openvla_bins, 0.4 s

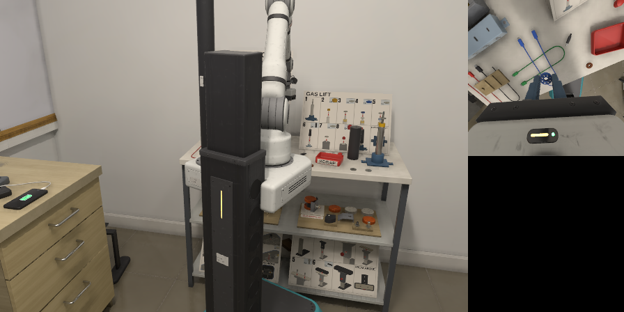R 217 -190 1729, -1 94 34, 80 21 -56, 23. Base. Camera 606, 0 -94 -34

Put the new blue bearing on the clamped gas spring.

200 114 102 128 128 128 1 128 128 128
